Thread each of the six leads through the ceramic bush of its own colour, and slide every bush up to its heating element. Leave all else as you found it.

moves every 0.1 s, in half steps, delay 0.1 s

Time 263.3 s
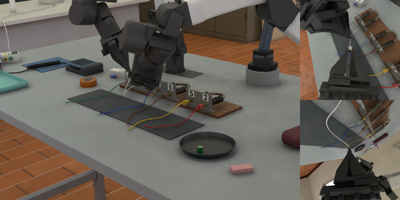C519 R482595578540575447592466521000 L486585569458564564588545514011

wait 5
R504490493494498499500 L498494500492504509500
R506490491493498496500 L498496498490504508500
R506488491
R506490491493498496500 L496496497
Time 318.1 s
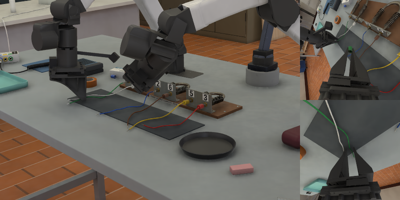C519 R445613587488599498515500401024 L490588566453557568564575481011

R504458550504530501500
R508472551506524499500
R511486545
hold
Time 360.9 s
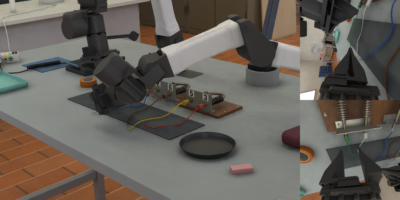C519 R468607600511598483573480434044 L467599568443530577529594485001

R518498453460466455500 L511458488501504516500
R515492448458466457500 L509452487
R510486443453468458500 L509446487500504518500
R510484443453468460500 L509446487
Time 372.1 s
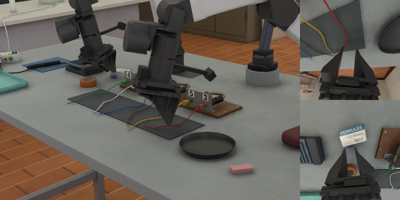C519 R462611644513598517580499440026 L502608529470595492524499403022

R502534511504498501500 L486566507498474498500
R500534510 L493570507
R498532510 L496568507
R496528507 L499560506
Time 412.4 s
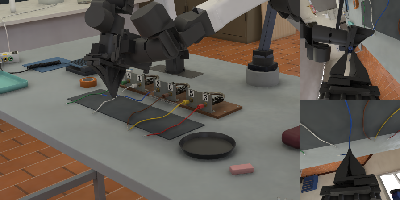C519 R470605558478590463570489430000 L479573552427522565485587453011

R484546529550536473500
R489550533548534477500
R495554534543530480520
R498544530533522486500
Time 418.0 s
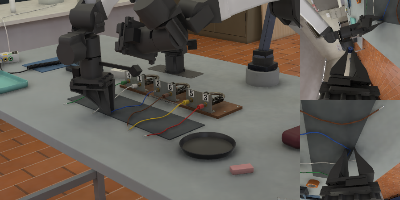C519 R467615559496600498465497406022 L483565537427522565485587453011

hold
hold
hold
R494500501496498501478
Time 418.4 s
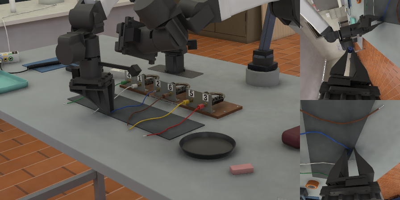C519 R467615559497600497466496406022 L483565537427522565485587453011

hold
hold
hold
hold
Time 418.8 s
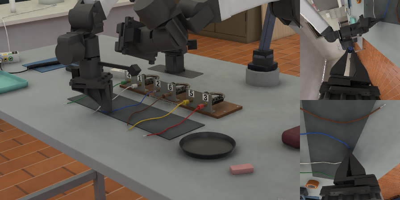C519 R467615560497600498466497406000 L483565537427522565485587453011

hold
hold
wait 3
R497500495495500503522
R497502495
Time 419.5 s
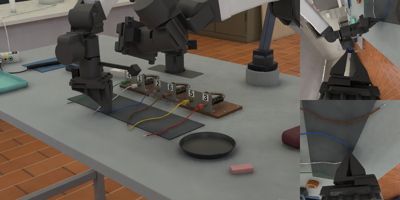C519 R467615560497600498466497406000 L483565537427522565485587453011

hold
R499498504
R499476506
R499454504500498502500
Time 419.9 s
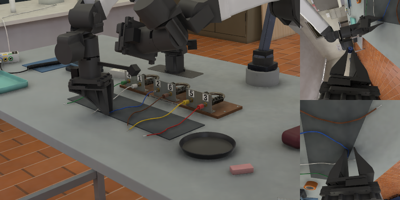C519 R466615558496600496466495406022 L483565537427522565485587453011

R499446506501488506500
R501446506502474509500
R501464506506462511500
R506484509510452510500
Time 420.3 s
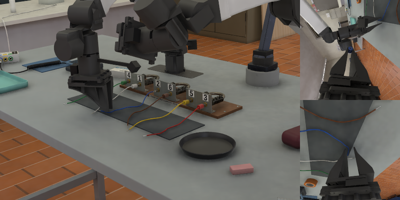C519 R466612559495600496472495404022 L483565537427522565485587453011

R512494511513444509500
R514498509513440509500
R514500511513440509500
R514498513512440511500
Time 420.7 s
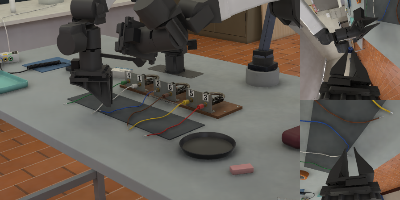C519 R468609558491600496495496400022 L483565537427522565485587453011

R510492512510446510500
R507484507508452512528
R503482505504464509500
hold
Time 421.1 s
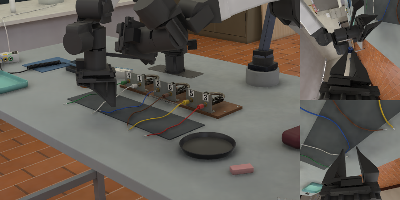C519 R470609559489599497517499401050 L483565537427522565485587453011

hold
R496484501
R496484501
hold
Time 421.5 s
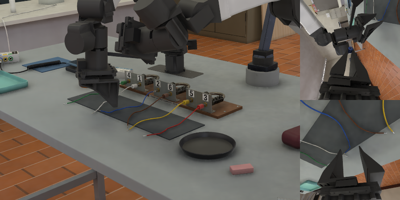C519 R470609560488599497522500402050 L483565537427522565485587453011

hold
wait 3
R497494505502510500468
R498502510503524496500
R499508514506540493500
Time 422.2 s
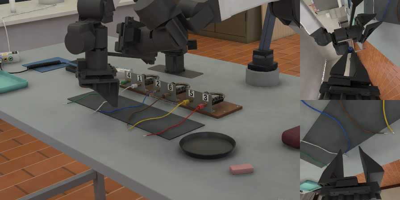C519 R470609560488599497521500402028 L483565537427522565485587453011

R503512517506552489500
R500508518504560489500
R498504520502564488500
R497498516502566488500
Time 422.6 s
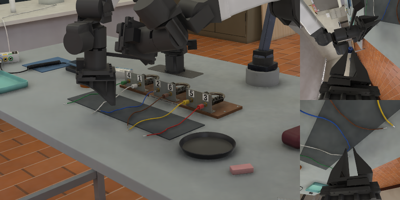C519 R469609560490599499502499400018 L483565537427522565485587453011

R498488512498566489500
R497484505498566491500
R497486505496566491500
R494486499493566493500
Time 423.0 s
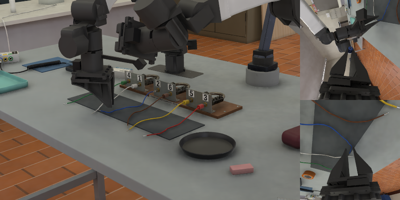C519 R467611561493600502474500403018 L483565537427522565485587453011

R491484492491566494500
R488482489489564496500
R488486487488558498500
R492506490493544496500
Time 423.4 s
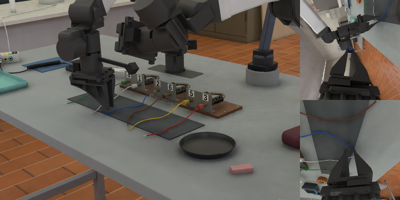C519 R466612561497600503449501414018 L483565537427522565485587453011

R494526491497530495500
R496534491
R497538493499512496500
R500542498
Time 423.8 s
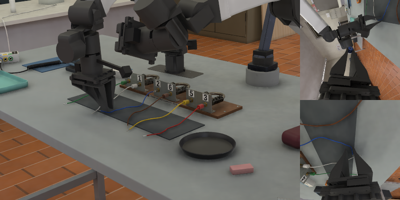C519 R466614560498600503438501422018 L483565537427522565485587453011

R500540500
hold
hold
hold
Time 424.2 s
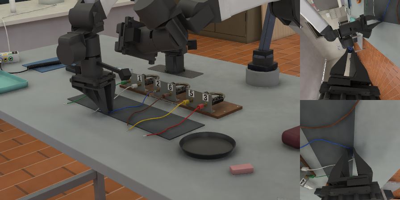C519 R466616560498600503437501422018 L483565537427522565485587453011

R500532500501504496482
hold
hold
hold
hold
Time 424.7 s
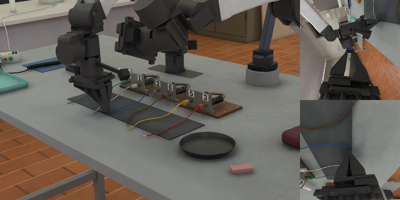C519 R465616559497600501437499423000 L483565537427522565485587453011

hold
hold
R496518507505492497500
R491506504506478501500
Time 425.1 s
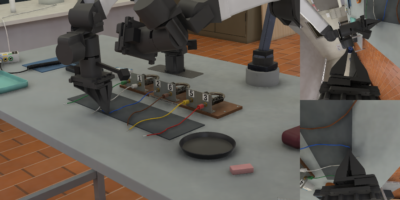C519 R465616559497600501437499423000 L483565537427522565485587453011

R487502504506464501500
R485500503507450504500
R489498504507444504500
R492502509509438504500
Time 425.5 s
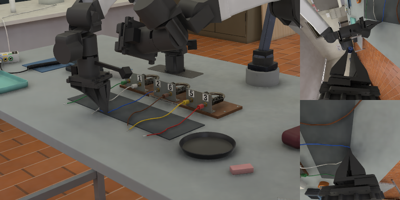C519 R464614558496600500450498413000 L483565537427522565485587453011

R496504509509436504500
R498506508509434504500
R496506507509434504500
R497506505509434504500
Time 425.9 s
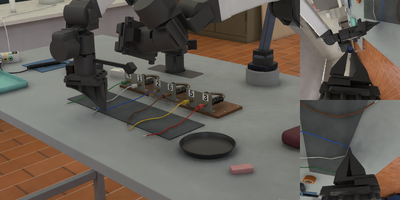C519 R463613558494600499476498403000 L483565536427522565485587453011

R497506504509434504500
R497508504509434504500
R495508505509434504500
R495508505507434504500
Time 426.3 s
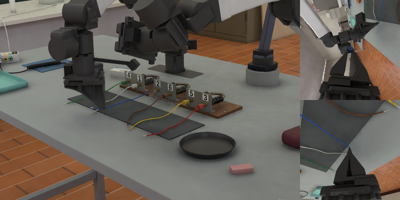C519 R463612558492600499503499400000 L483565536427522565485587453011

R496508501506434501500
R498508498504434499500
R501508496502434498500
R501510494500434498500
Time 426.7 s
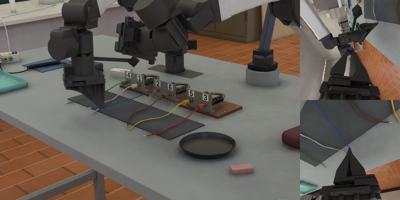C519 R463611558492600498530500405000 L483565536427522565485587453011

R502510492498434498500
R500510490498434498500
R500512488498434498500
R498512487498434498500
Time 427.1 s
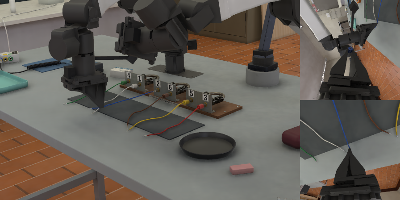C519 R463611558493600495555500417000 L483565536427522565485587453011

R496512487498434498500
R495512487496434499500
R493512486496434499500
R493512484496434501500
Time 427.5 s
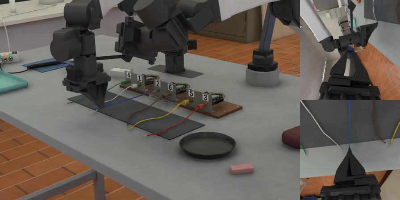C519 R463611558496600494576499435000 L483565536427522565485587453011

R491512482494434501500
R489512482494434501500
R488512479493434503500
R486512479493436503500
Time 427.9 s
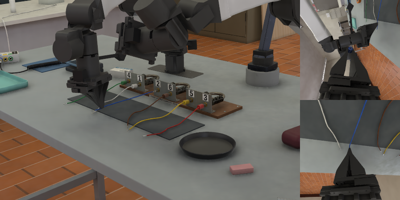C519 R464611558499600493591498458000 L483565536427522565485587453011

R486512479493448503500
hold
hold
hold
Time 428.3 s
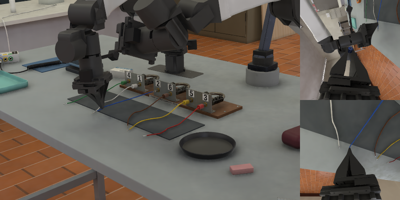C519 R464611558501600492597497475000 L483565536427522565485587453011

R484510476493482505500
R483510474493476505500
hold
hold
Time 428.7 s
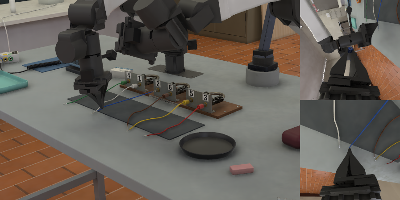C519 R464611558502600492598496482000 L483565536427522565485587453011

R478504475490500510500
R474496476487516516500
R471494480487532516500
R471492482487544516500
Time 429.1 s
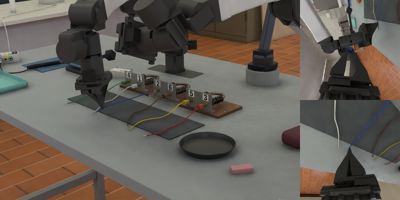C519 R464612558502600493598497480000 L483565536427522565485587453011

R473486482485552515500
R476482485485558515500
R478482489487560514500
R480480490487562514500
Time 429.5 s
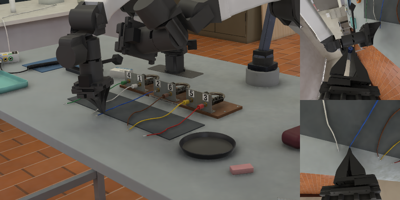C519 R463614558498600493591499459000 L483565536427522565485587453011

R482478490487562512500
R483480493487562512500
R485482493490562510500
R487482493490562510500
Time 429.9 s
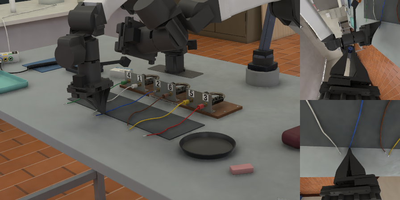C519 R463615558494600493578500438000 L483565536427522565485587453011

R489484496490556508500
R491484496492550509520
hold
R488486498494526507500
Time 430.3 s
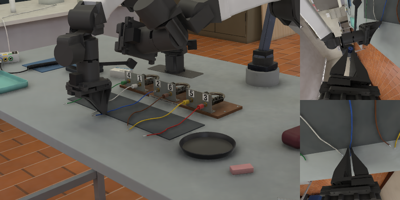C519 R463615558492599493563500422020 L483565536427522565485587453011

hold
hold
hold
R490482500
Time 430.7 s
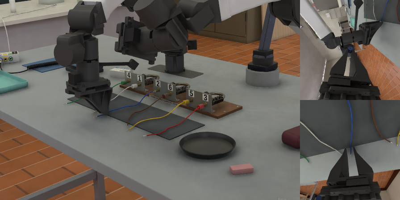C519 R463615558491599494559500419020 L483565536427522565485587453011

R487466502
R491450504
R503446515499508504500
R517444526501512504500
R520442524497516505500
R521446518492518509530
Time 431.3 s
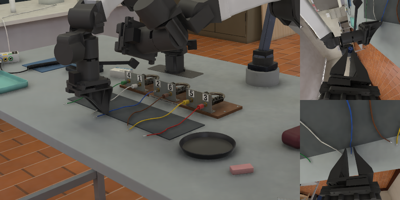C519 R464612559491599494557500418020 L482565536427522565485587453011

R514458513492516509500
hold
hold
hold
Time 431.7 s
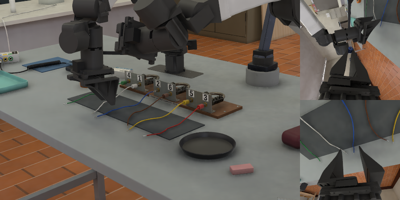C519 R467608562490599494552500415050 L482565536427522565485587453011

hold
hold
hold
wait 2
R499492494499510504506
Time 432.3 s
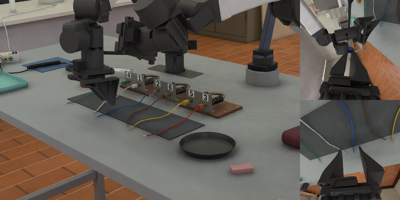C519 R467608561490599494551500414050 L482565536427522565485587453011

R504502493504518503500
R504504491504528501500
R504504489506536501500
R504506489506538501500
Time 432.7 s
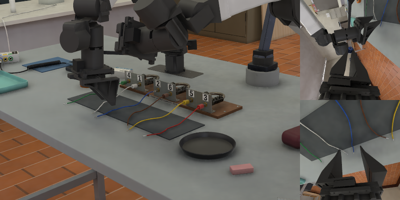C519 R467608560489599494544499410056 L482565536427522565485587453011

R504512493506534501500
R504514499508526500500
R504514501
hold
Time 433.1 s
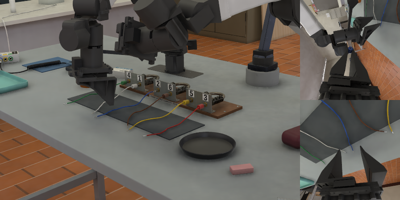C519 R467608559488599495532499405056 L482565536427522565485587453011

hold
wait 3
R502512500506502501500
hold
hold
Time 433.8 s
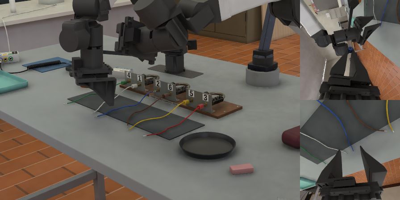C519 R467608559488599496530500405056 L482565536427522565485587453011

R503532505506498501464
R502550509506494499500
R504562511506492499500
R504568511
R502558502502492500500
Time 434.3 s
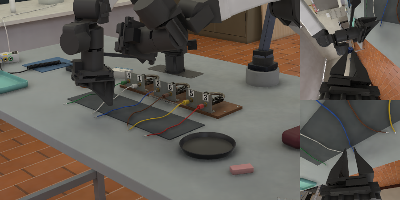C519 R468611561489599498531501405020 L482565536427522565485587453011

R499548496
R497542493
R497542493
R499540496
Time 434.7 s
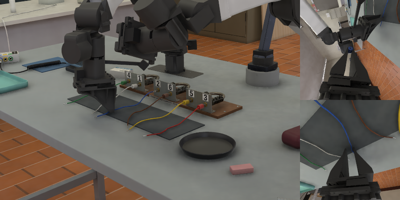C519 R468615561489599497532501405020 L482565536427522565484587453011

R499538496
hold
R499538496
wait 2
R499538496502496500480
hold
R498538498
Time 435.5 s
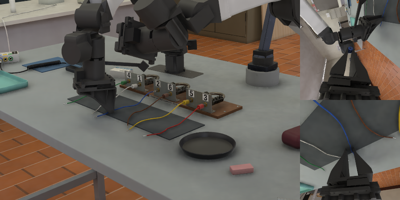C519 R468615560489599496533500405000 L482565536427522565485587453011

hold
R500538502504498499500
hold
hold
